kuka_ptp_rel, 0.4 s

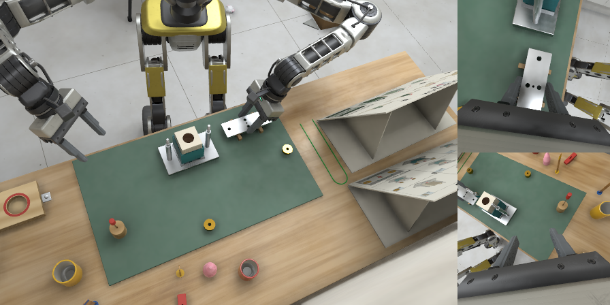R joints 90 57 -69 87 -76 84 -28, 526 -250 191, 26 46 -85, 87 -50 0, 64. L joints 81 61 -87 121 -90 64 -15, 399 149 33, 12 -41 -90, -96 -29 0, 47. Torso joints 323. Base. Camera 949 -64 959, -44 14 -89, 12 99 10

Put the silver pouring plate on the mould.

L: PTP_REL {A1 0.72, A2 0.03, A3 0.55, A4 0.17, A5 0.82, A6 0.86, A7 0.15}
L: GRIP(37.9)
